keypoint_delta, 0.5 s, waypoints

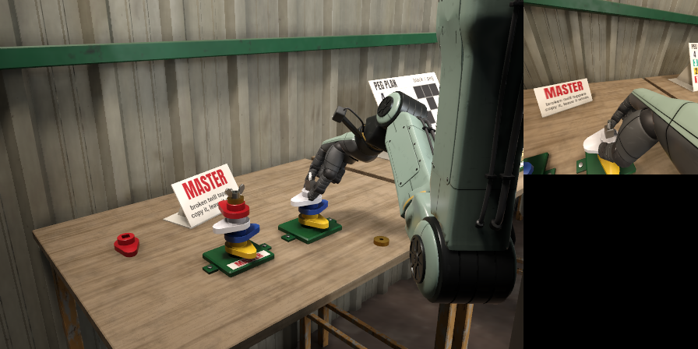R 101 325 894, -54 84 -2, -7 -3 100, 19, tips 20 29 148, 20 83 150, 8 52 83, -13 50 74. Base. Camera 427, -1 31 95, 100 3 0

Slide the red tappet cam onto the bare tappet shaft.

R491486501507505486502504507t499493500i499507500m499500507r500499505 B500500500
